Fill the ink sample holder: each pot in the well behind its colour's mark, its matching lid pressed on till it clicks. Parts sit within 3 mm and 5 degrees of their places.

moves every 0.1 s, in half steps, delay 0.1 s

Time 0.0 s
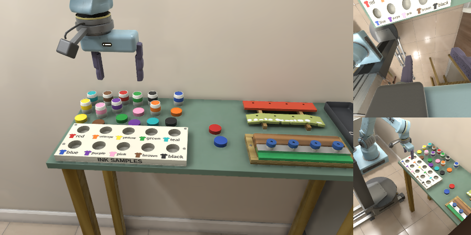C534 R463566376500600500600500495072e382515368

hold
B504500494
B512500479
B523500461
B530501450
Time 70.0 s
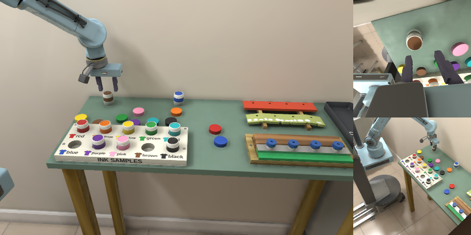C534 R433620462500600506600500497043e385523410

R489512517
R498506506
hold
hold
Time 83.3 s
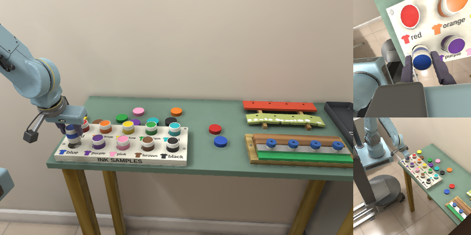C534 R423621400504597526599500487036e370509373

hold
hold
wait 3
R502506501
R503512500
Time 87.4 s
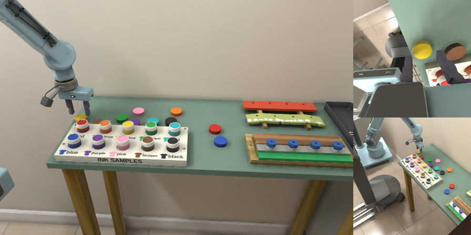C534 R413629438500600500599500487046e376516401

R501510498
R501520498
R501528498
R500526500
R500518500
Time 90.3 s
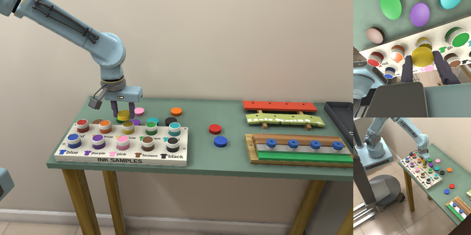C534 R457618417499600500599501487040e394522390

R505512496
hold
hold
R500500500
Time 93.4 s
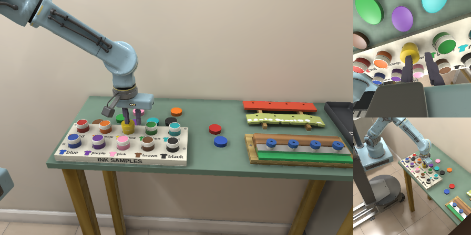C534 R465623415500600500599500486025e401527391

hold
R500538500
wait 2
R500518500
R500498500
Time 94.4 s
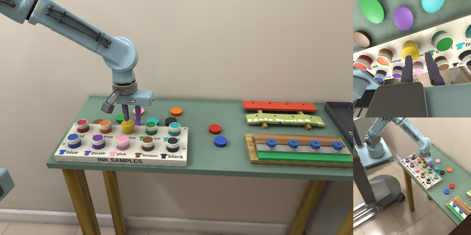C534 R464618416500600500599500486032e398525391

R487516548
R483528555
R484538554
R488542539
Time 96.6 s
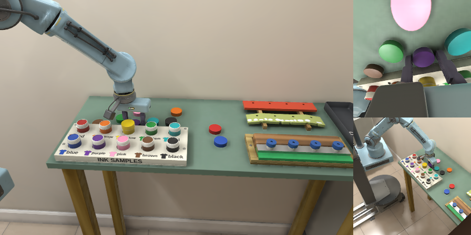C534 R460636431500600500599500486046e404533401

hold
R500500500500500500495
hold
hold
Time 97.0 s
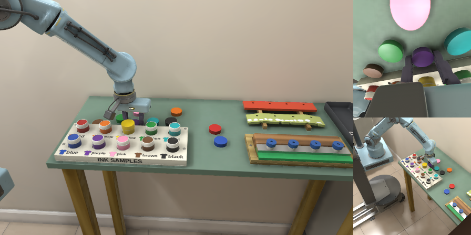C534 R460636431500600500599500486040e404533401

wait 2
R500498500
R500478500
R500454500
R496438495
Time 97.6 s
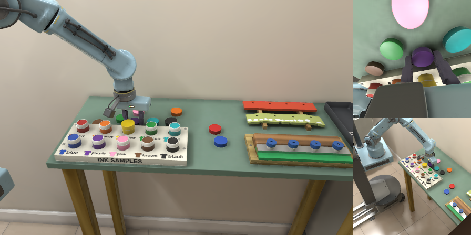C534 R460632431500600500599500486040e403532401

R492434487
R482438471
R471452455
R460468437
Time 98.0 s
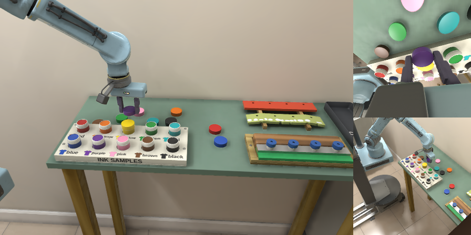C534 R458619427500600500599500486040e397525397

R454482425
R450494420
R450502420
R456510429
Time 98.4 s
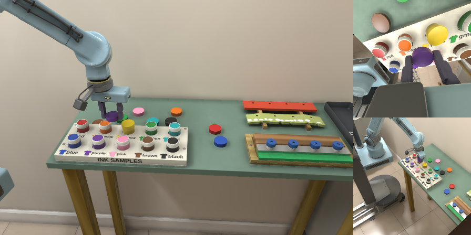C534 R446616408500600500599500486040e385516385

R465514441
R476518462
R484516475
R493512490
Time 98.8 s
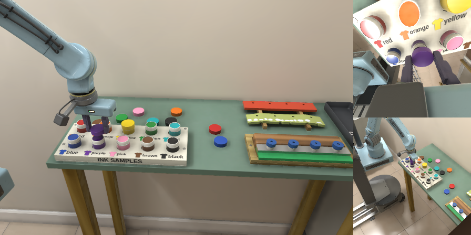C534 R440619399500600500599500486040e382514382

R500510497
hold
hold
hold
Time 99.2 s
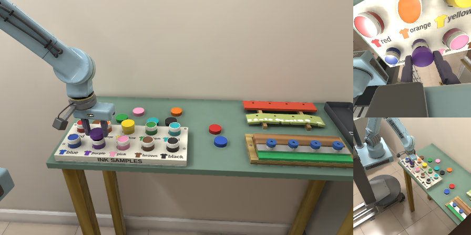C534 R440621399500600500599500486040e382514382

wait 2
R500506500
R500514500
R500516500
R499516502
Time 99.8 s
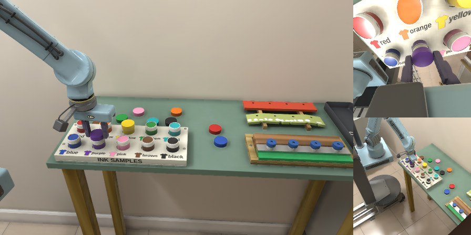C534 R440622399500600500599500486040e383514382

R500514500
R500512500
hold
hold
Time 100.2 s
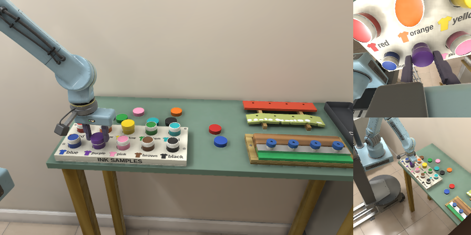C534 R440625399500600500599500486040e385515383

hold
R500500500500500500510
R500500500500500500506
hold
hold
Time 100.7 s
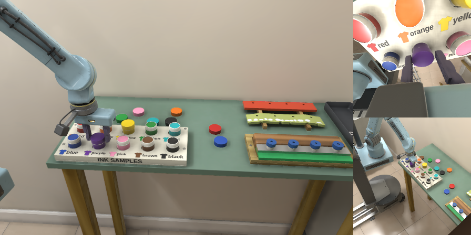C534 R440625399500600500599500486049e385515383

R498490499
R497474500
R508470499
R531484496
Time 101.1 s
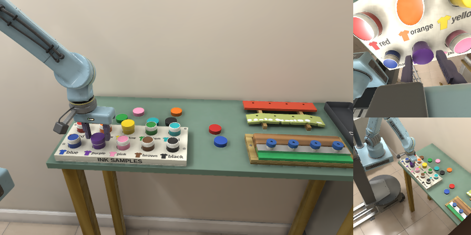C534 R440623399500600500599500486046e383514382

R539500495500500500479
R525508497
R508514499
R503520500
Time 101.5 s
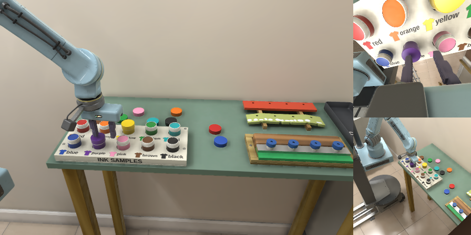C534 R446621398500600500599500487035e386516382

R502524501
R502528501
R502532501
hold
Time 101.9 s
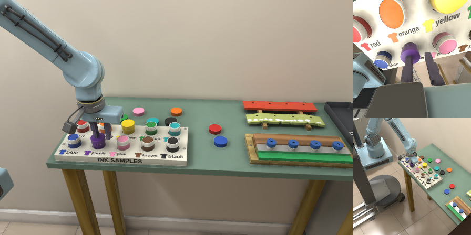C534 R446623398501600500599499487025e388516382

hold
R502516501
R502500501
R502490504
R503482510500500500521
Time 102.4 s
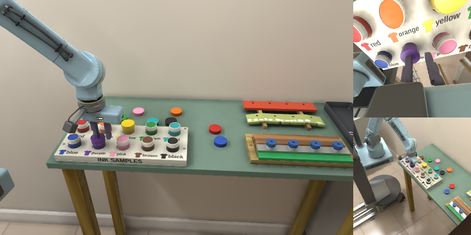C534 R446622398500600500599500487025e387517382

R507482523
R513486540
R517492561
R520496576
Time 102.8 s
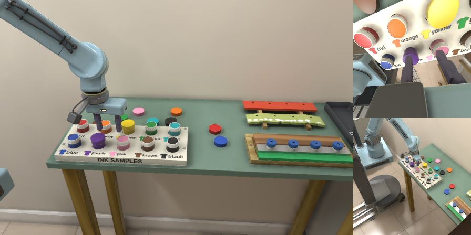C534 R448619404500600500599500487046e387516384

R523504585
R525508587
R525514589
R525520587
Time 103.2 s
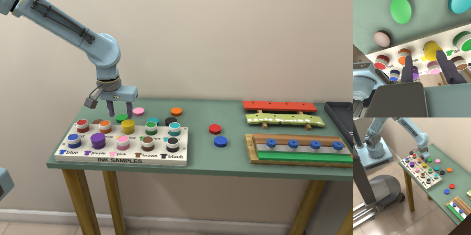C534 R454620425500600500599500487046e394523395

R525522587
R525524587
R522526577
R518526562501500498500
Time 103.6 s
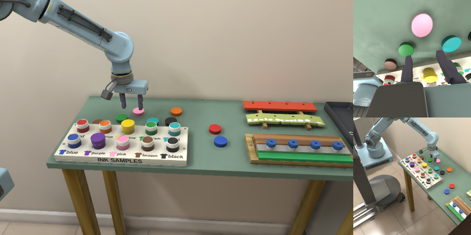C534 R459625441500600500599500487046e399529404

R511522541
R506518525
R503510512
hold
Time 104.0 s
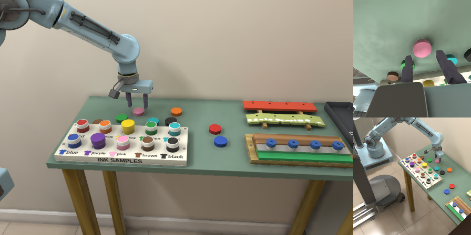C534 R461629450500600500599500487046e403536410

hold
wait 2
R501510498
R501522498
R501530498
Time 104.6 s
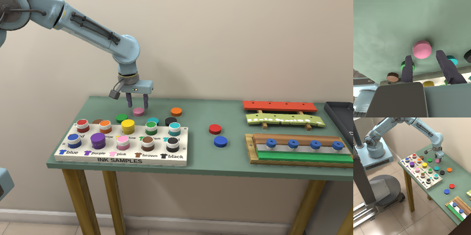C534 R461630450500600500599500487046e403536410

R500528500
R500518500
R500508500
hold
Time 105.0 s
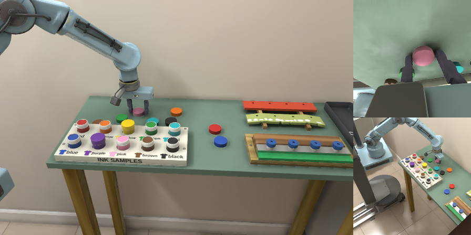C534 R461635449500600500599500487046e405539411

hold
R500500500500500500492
hold
R503500500
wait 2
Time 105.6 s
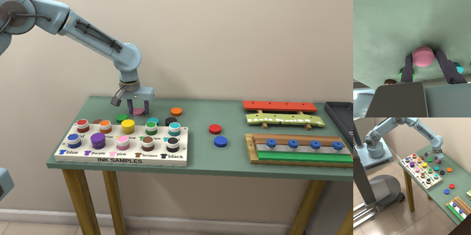C534 R462636449500600500599500487046e405539411

hold
hold
R500500500500500500495
hold
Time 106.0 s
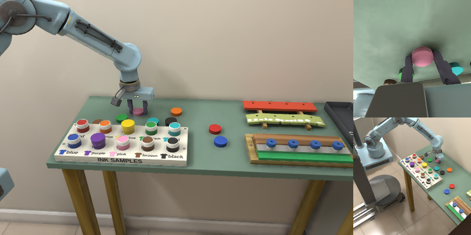C534 R462636449500600500599500487040e405539411

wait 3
R500498500
R498484496
R498468489
R499456472
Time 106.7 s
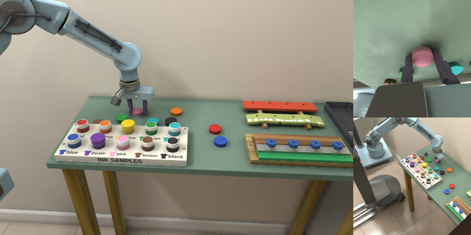C534 R461634449500600500599500487040e404538411

R498452450
R496446426
R493448407
R494456395
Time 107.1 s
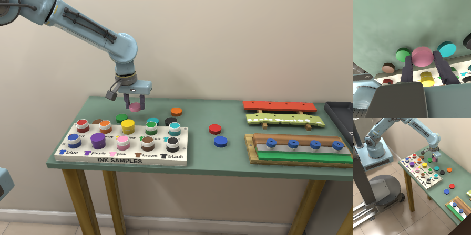C534 R461624439501600500599500487040e400530403

R494466395
R494478392
R493492397
R496506409
